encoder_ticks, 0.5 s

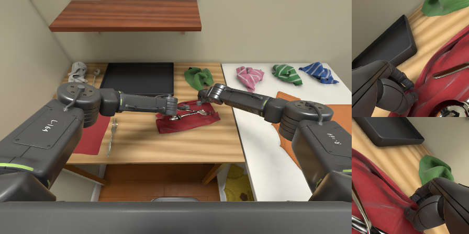R joints 62 28 -94 66 43 -34 48, 625 -137 861, 1 1 -100, 97 26 1, 0, tips 14 42 100, 17 53 105, 3 50 104, -11 48 102, -23 50 92. L joints 71 12 -114 74 34 -62 106, 569 40 863, 1 0 -100, -97 -26 -1, 0, tips 14 -39 101, 17 -50 106, 3 -44 103, -10 -42 102, -23 -43 92. Torso joints 846. Base. Head 0 57. Camera 123 0 1503, 54 0 -84, 0 -100 0
2752,2368,980,2795,2536,1664,2596,0,14,42,100,17,53,105,3,50,104,-11,48,102,-23,50,92,2855,2184,752,2889,2438,1338,3259,0,14,-39,101,17,-50,106,3,-44,103,-10,-42,102,-23,-43,92,846,0,0,2048,2048,2699

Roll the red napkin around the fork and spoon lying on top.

2754,2373,980,2805,2536,1656,2597,0,17,63,87,17,32,97,4,44,101,-11,47,102,-23,49,92,2859,2187,753,2900,2439,1331,3260,0,17,-64,85,16,-27,95,3,-38,100,-10,-42,102,-23,-44,92,846,0,0,2048,2047,2699
